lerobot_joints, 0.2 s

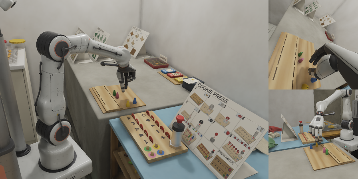R joints -12 1 111 16 42 -62, 588 184 923, 6 -5 -100, 72 69 1, 22, tips 21 45 177, 34 88 178, 9 88 177, -15 57 94, -30 55 84. Torso joints 356. Base. Camera -196 -792 1520, 60 67 -44, 76 -65 6
{"j1.pos": -11.6, "j2.pos": 0.7, "j3.pos": 111.1, "j4.pos": 16.2, "j5.pos": 42.4, "j6.pos": -62.3, "grip.pos": 16, "thumb_x.pos": 21.2, "thumb_y.pos": 44.6, "thumb_z.pos": 177.2, "index_x.pos": 33.8, "index_y.pos": 87.6, "index_z.pos": 177.8, "middle_x.pos": 9.0, "middle_y.pos": 87.8, "middle_z.pos": 177.4, "ring_x.pos": -14.6, "ring_y.pos": 56.9, "ring_z.pos": 94.0, "little_x.pos": -29.9, "little_y.pos": 55.4, "little_z.pos": 84.4, "t1.pos": 356.1, "forward.pos": 0.0, "left.pos": 0.0, "turn_left.pos": 0.0}

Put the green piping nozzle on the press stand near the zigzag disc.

{"j1.pos": -15.8, "j2.pos": 2.5, "j3.pos": 109.2, "j4.pos": 16.0, "j5.pos": 42.0, "j6.pos": -63.2, "grip.pos": 16, "thumb_x.pos": 21.3, "thumb_y.pos": 44.6, "thumb_z.pos": 177.2, "index_x.pos": 33.8, "index_y.pos": 87.6, "index_z.pos": 177.8, "middle_x.pos": 9.0, "middle_y.pos": 88.0, "middle_z.pos": 177.5, "ring_x.pos": -14.8, "ring_y.pos": 57.0, "ring_z.pos": 93.8, "little_x.pos": -30.0, "little_y.pos": 55.4, "little_z.pos": 84.3, "t1.pos": 356.1, "forward.pos": 0.1, "left.pos": 0.0, "turn_left.pos": 0.0}
